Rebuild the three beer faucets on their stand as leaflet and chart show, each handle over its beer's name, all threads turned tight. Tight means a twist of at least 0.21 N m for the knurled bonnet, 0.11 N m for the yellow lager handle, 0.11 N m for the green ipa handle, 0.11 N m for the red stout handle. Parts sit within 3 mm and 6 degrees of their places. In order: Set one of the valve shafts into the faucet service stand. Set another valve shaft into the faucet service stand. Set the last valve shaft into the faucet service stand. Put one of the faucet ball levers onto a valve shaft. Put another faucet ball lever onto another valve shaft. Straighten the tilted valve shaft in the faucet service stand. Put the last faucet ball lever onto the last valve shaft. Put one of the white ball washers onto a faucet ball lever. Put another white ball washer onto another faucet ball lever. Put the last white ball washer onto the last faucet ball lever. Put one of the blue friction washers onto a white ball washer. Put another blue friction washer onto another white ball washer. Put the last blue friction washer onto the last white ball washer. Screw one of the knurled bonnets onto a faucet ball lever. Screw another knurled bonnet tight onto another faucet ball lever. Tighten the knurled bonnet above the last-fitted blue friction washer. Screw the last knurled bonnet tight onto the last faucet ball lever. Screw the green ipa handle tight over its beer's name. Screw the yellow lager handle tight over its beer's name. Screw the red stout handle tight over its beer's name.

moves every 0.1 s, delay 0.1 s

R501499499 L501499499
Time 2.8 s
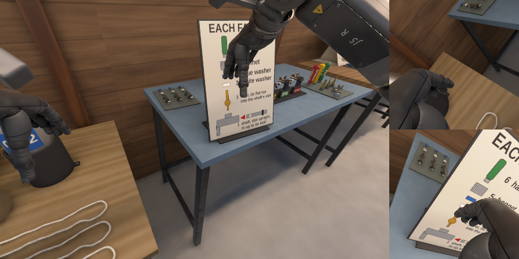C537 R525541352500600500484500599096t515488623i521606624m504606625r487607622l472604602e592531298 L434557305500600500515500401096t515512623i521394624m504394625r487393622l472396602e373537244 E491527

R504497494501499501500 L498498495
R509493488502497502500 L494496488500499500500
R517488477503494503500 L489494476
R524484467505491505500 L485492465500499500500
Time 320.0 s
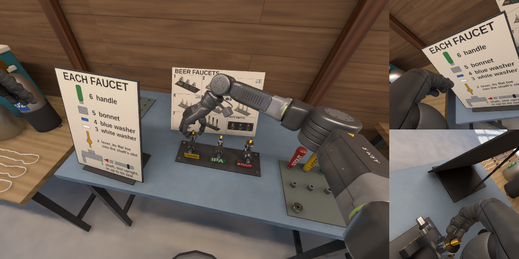C546 R498624363500600501405501470030t515524624i524569625m507569625r490541563l478539557e576574319 L419551303500600500517500401096t515512623i521394624m504394625r487393622l472396602e368552253 E491545

R500498498500461499500t500505500i500495500m499496500r500500502l500500502
R501498498500488499500
R503499500500520499500t500502500i500499500m500499500e523503497
R503499500500544499500t501513496i499495498m500496498r500500498l500501499
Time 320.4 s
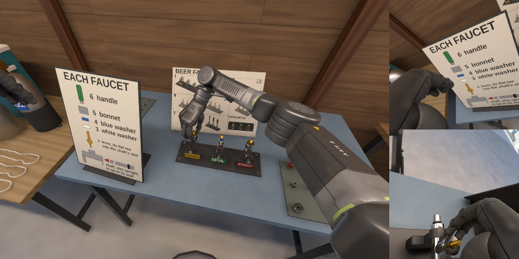C546 R498623362500600500433500425025t515526625i524566626m506566625r490540566l479539559e559572322 L419551303501600500517500401096t515512623i521394624m504394625r487393622l472396602e369552253 E491545

R503499500500555500500t503525492i498489496m500491496r500500497l501500497e559505488
R501499499501557500500t504529489i498485495m500487494r500500497l501500497
R500498500501554500500t505529488i498484494m499485493r500500497l501501497
R500498500501550501500r500500497l501500498
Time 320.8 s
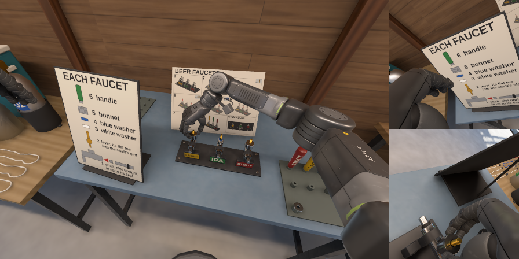C546 R498623362501600500402501481021t514530623i524566625m506566624r490540563l479539557e578573319 L419550303500600500517500401096t515512623i521394624m504394625r487393622l472396602e368552253 E491545

R500498500501545501500t505526490i498485495m500487495r500500497l500500498
R500498500501544501500t504524491i498487496m500489496r500500497l500500498e513501494
R500498500500545501500t503521492i498488496m500490496l500500498e504516494
R500498500500546501500t503518494i497490497m500492497r500501497l500501498e494532493
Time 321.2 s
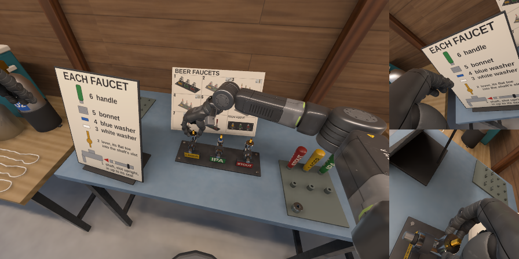C546 R498623363501600500410501544020t515530624i525565625m506565624r490540560l479540554e588572315 L419550303500600500517500401096t515512623i521394624m504394625r487393622l472396602e368552254 E491545

R500499501500551500500t503516495i498491497m500493497e484532497
R501498501501556500500t503514496i498492498m500495498l500501499
R501498502501560499500t502513496i498493498r499501499l500501499
R501498502501556499500t502510497i499495499m500497499
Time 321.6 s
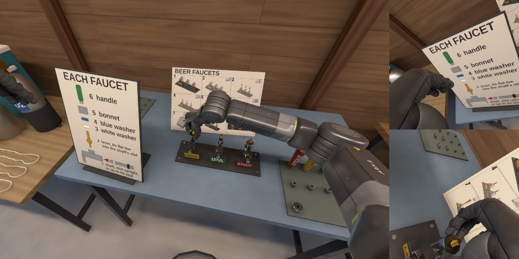C546 R498623362500600499458501591021t515529624i524565625m505564624r490541557l479541552e583583314 L419550303500600500517500401096t515512623i521394624m504394625r487393622l472396602e368552254 E491545

R501498501501535499500t500504499i500498499m500499499r501500500
R502498501500506500500t500501500i501501500m500501500r501499501l500499501
R502499501499475500500t501500500i500502500m500502500
R502499500499453499500t501500499i500503500m500503500e534489493
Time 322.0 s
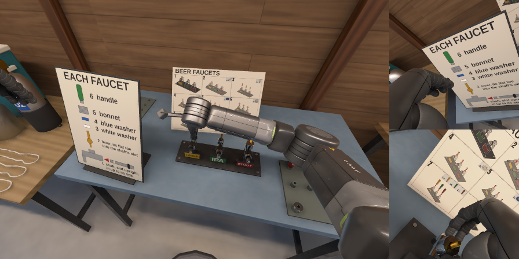C546 R498623363500600500504500600024t513525624i524564624m505564623r491541557l478541551e574586316 L419551303501600500517500401096t515512623i521394624m504394625r487393622l472396602e369552254 E491545

R502500499500445499500t501501499
R502499498500444500500m500501500e529481495
R501500498500447501500
R501498499500450501500
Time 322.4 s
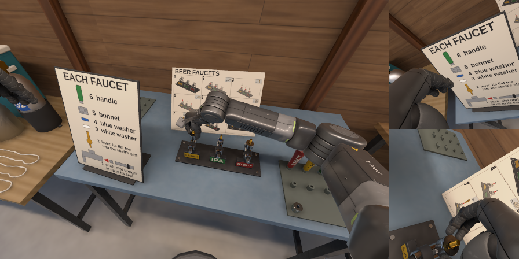C546 R498624363501600500442501581027t515525623i524567624m505567624r491541558l478540552e585581314 L419551303500600500517500401096t515512623i521394624m504394625r487393622l472396602e368552253 E491545

R500499499499452501500t500499501m500500501r500500502l501500502
R500498499499452501500
R500499498499452501500t500499500
R501499498500450500500
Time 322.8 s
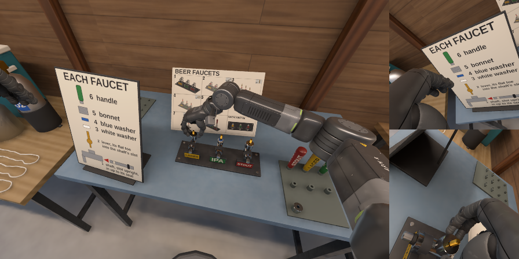C546 R498624363501600500404501528028t515524624i524567624m505567624r491541559l479540554e585578315 L419551303500600500517500401096t515512623i521394624m504394625r487393622l472396602e368552253 E491545

R501499499500446500500
R501499499500443500500i500501500m500501500r499500501l500499501
R501499498500440501500e438483517
R501498498500452501500t500503501i500502501m501497501r499500506l500499505
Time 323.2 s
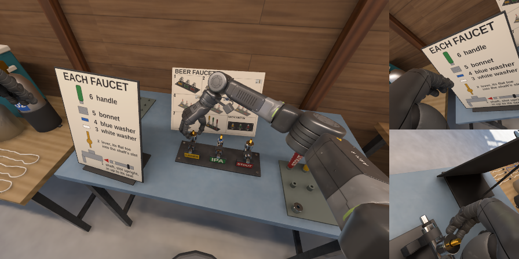C546 R498624363501600500409501457029t515524624i524568625m505567625r491541560l479540554e570577320 L419551303500600500517500401096t515512623i521394624m504394625r487393622l472396602e368552253 E491545

R501498499500477500500
R502499499500508499500t500504500r500500504
R503500500500536499500t500504499i499497500m500498499e541508494
R503500500500552499500t502517495i499491498m500493497r500500498l500500499
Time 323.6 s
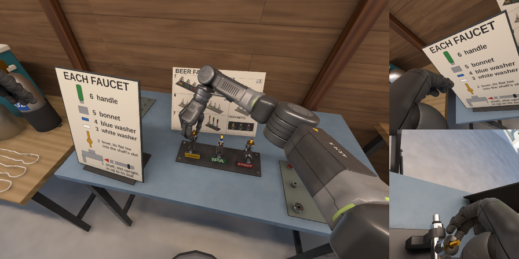C546 R498623362500600500430500428027t515526625i524570626m506565626r490540566l479539559e560573322 L419551303501600500517500401096t515512623i521394624m504394625r487393622l472396602e369552253 E491545

R502499499500557500500t504529490i498485496m499486494r500500497l501500497
R501499498501556500500t505531488i498485495m499483492r500500497
R500499498501553501500i498484495m499482492r500500497l501501497e540496487
R500499499501549501500t504527490i498485496m499483493r500500497
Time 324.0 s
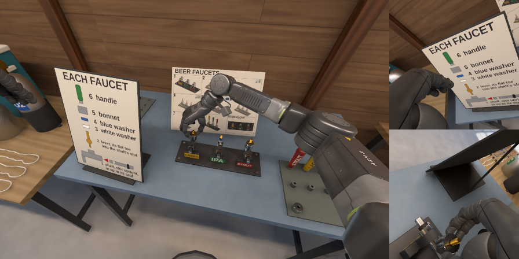C546 R498623363501600500400501492020t514530624i524566625m506565625r490540563l479539557e579577317 L419550303500600500517500401096t515512623i521394624m504394625r487393622l472396602e368552253 E491545

R500499499500547501500t504524491i498488496m500486494r500500497l500500498e516507491
R500499499500548501500t503520493i498491497m500490496r500501497l500500498e504525490
R500499500501550501500t503514496i498494498m500493497l500501498
R500499500501553500500t503511497i499496499m500495498r500501497l500501498
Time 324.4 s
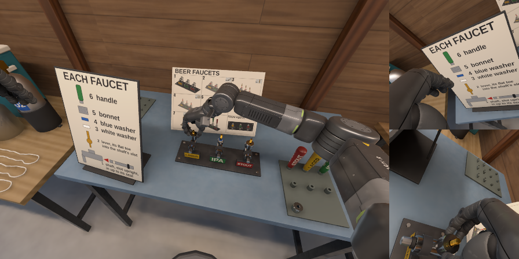C546 R498623363501600499417501555020t514529624i524565625m506563625r490541559l479540554e587579313 L419551303500600500517500401096t515512623i521394624m504394625r487393622l472396602e368552253 E491545

R500499500501557500500t502509498i499497500m500496499l500501498
R500499501501559500500t501508498r500501498
R500499501501557499500t501510498i499496499l500501499
R500499501501538499500t501510498i500497499r499501499
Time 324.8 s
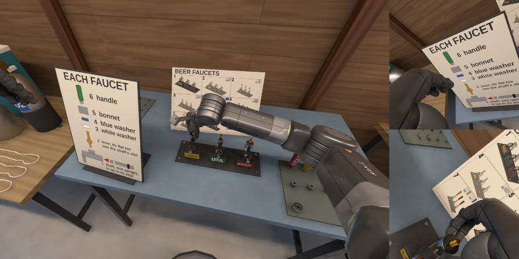C546 R498624363499600499477501597022t515527624i523566625m506563625r490542557l478541552e579585315 L419551303500600500517500401096t515512623i521394624m504394625r487393622l472396602e368552254 E491545

R501499501501517499500t502509498i500499499m500497499
Rr500501500
Rt504509498m500498499
Rt504512497i500498500m500497498
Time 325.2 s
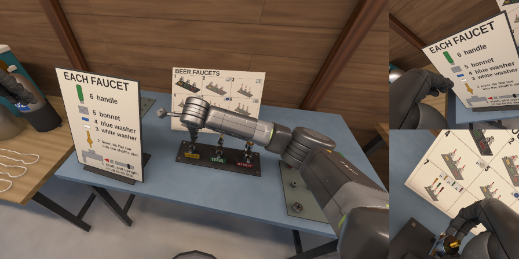C546 R498624363500600500511500599022t513526624i524565625m506563625r490543556l478542551e572588316 L419551303500600500517500401096t515512623i521394624m504394625r487393622l472396602e368552254 E491545

R501499501500498500500t501506499i500499500m500498499
R501499501500494500500t499500500i500499500m500500501
R501499501500481500500t499499500i500501500m500501501
R500499500500461500500t500499500i500502500m500502500
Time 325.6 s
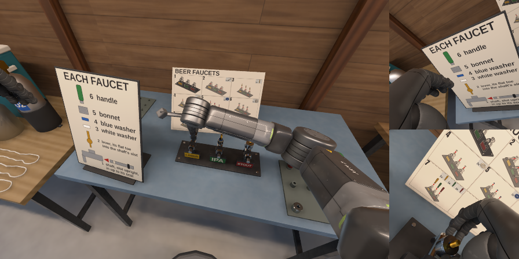C546 R498624363500600500508500600023t514526625i524565625m506563625r490543556l478542551e572588316 L419551303500600500517500401096t515512623i521394624m504394625r487393622l472396602e368552254 E491545

R501499499500446500500t500499500i500503500m500503500
R502499499500440500500t500499500e534484494
R501499499500443500500i500499500m500502500e525479498
R501498499500447501500i500499500m500503500r500499502l500499501
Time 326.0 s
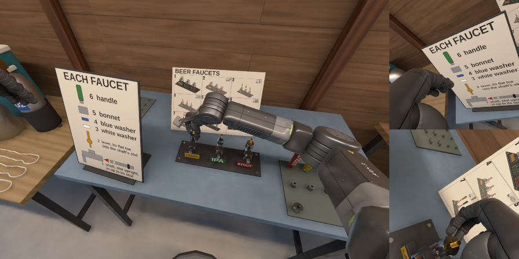C546 R498624363501600499448501585028t514524625i524568625m506566626r490543556l478542551e584584313 L419551303500600500517500401096t515512623i521394624m504394625r487393622l472396602e368552254 E491545

R500498499500451501500t501500500i500501501r500497504l500500503
R500498499500452501500l500500503
R500498499500451501500i500501500r500498503l500500503
R501498499499449501500t501501500r500500502l501498503
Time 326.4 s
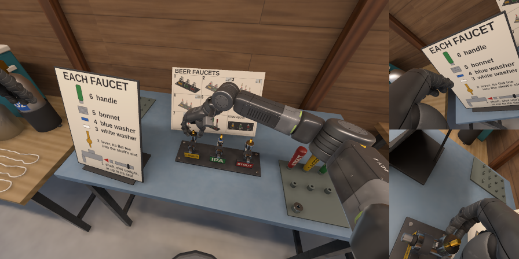C546 R498624363502600500405501533030t514523625i524568626m506569626r490540560l478541554e586579314 L419550303500600500517500401096t515512623i521394624m504394625r487393622l472396602e368552254 E491545

R501499498499444501500r500500502l501498503
R501499498500441501500r500500502l501499503
R500499499500439500500r500500502l501499502e437482516
R500498499500449500500t500505500i500496500m500496500r500500504l500500502
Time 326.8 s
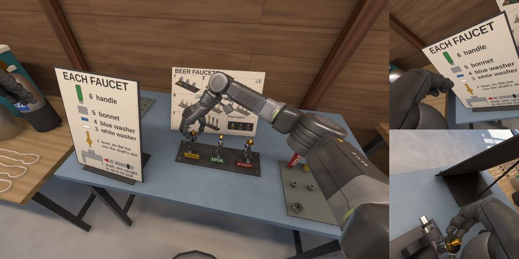C546 R498624362500600500408500460029t515524625i524569625m506569626r490540562l479539557e571578319 L419550303500600500517500401096t515512623i521394624m504394625r487393622l472396602e368552253 E491545

R500497499500473500500t501510498i499496499m500495498r500501502l500500501
R502499499501504499500t500502500i500499500m500498500r500501502l500500501
R503499499501533499500t500506499i500498500m500498500e540508494
R503499499501551500500t501517495i499492498m500493497r500500498l500500498
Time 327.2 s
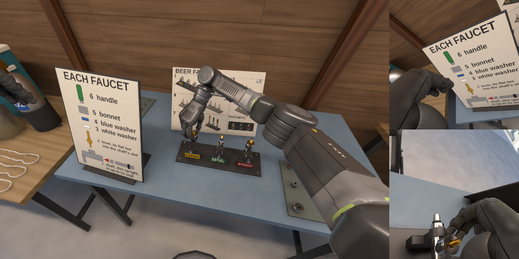C546 R498623362500600500431500428024t515527625i524566625m506565625r490540566l479539559e559574322 L419551303501600500517500401096t515512623i521394624m504394625r487393622l472396602e369552253 E491545

R503499499500559500500t504527490i498487496m500487494r500500497l501500497
R501499499500558501500t505523492m500488495e550504485
R500499499500554501500t505519494i498489497m500490496r500500497l501501497
R500499499501550501500t504517495i499490498m500491497
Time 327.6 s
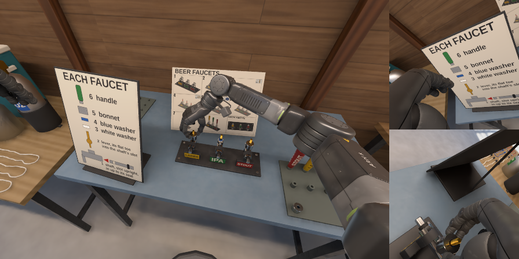C546 R498624363501600500400501492020t514530624i524566625m506565625r490540563l479539557e579578317 L419551303500600500517500401096t515512623i521394624m504394625r487393622l472396602e368552253 E491545

R500499499501548500500t504515495i499492498m500493497r500500497l500500498e516509490
R500499499501549500500t503513496i499493498m500494498r500500497l500500498
R500499500501550500500t503511497i499495498m500496498l500500498e497516496
R500499500501552500500t503510498m500496499r500501497l500501498
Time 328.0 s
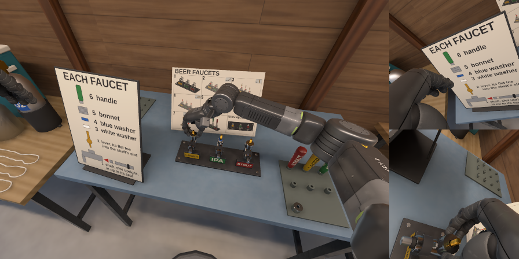C546 R498624363501600499417501555021t514529624i524565625m506564625r491540560l479540554e587579313 L419551303500600500517500401096t515512623i521394624m504394625r487393622l472396602e368552253 E491545

R500499500501555500500t503512497i499494498
R500498501501558500500t503516495i498492498m499494498r499501498l500501499
R500498501501557500500t503514496i499494498m499495498e459511509
R500498501501537500500t501505499i500498500m500498500r500500501
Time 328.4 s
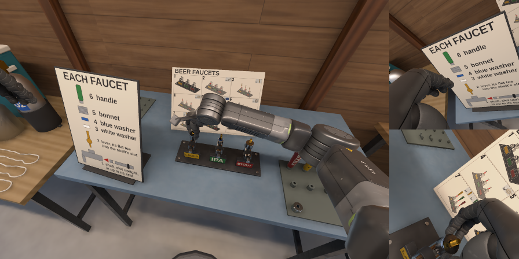C546 R498624363500600499475501597021t515528624i524565625m506564625r490541557l479541552e580585315 L419550303500600500517500401096t515512623i521394624m504394625r487393622l472396602e368552254 E491545

R500498501501510499500t500499500i500501500m501501500l500499501
R501498501501478500500t501499500i500502500m501502500
R501499501501455500500t501499500i500503500m500503500e533489494
R502499500500445500500t501499500i500503500m500503500
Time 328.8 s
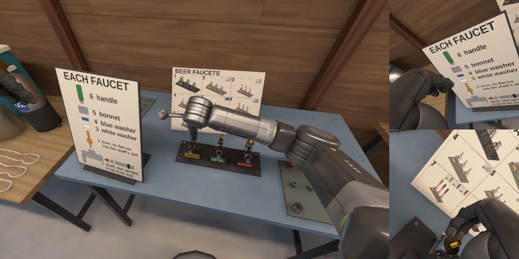C546 R498624363500600499495501600025t514525624i524566625m506565625r490541558l478540552e575586315 L419551303501600500517500401096t515512623i521394624m504394625r487393622l472396602e368552254 E491545

R501498499500445500500i500501500e529482495
R501498499500447501500i500499500
R500498500501450501500i500499500m500501500r500500502l501500502
R500499500500452501500i500501500m500501500l501499504
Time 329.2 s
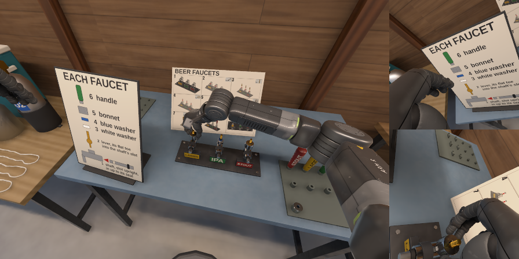C546 R498624363502600499429502571028t515524624i524568625m506568625r490541558l478540553e586580314 L419551303500600500517500401096t515512623i521394624m504394625r487393622l472396602e368552253 E491545

R500498500500453501500l500500503
R501498499500453501500i500501501r500500502l500500503
R501499498500452501500l500500503
R501499498500447501500m500501500r500500502l500500502
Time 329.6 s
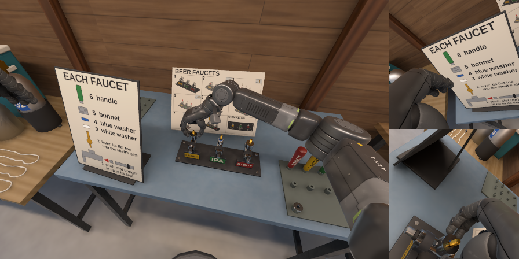C546 R498624363501600500401501513029t515524624i524569625m506569625r490541561l478540556e583579315 L419551303500600500517500401096t515512623i521394624m504394625r487393622l472396602e368552253 E491545

R501499499500443500500r500500502l500500502
R500498499500441500500e438482517
R500498498500449500500t500505500i500496500m500496500r500499504l501499501
R501498498500473500500
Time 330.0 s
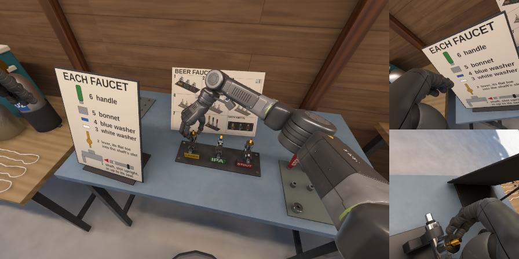C546 R498624362500600500418500442030t515524624i524569626m506570625r490541563l478540559e565576321 L419551303500600500517500401096t515512623i521394624m504394625r487393622l472396602e368552253 E491545

R502499499500504499500t500502499i500498499m500499500
R503500500500533499500t501512496i499494498m500497498r499500499l500500499e539506494
R503500500501551499500t502520494i498491497m499493497r500500497l500500497
R502499499501557500500t503526491i498487496m499490496r500500497l501500497
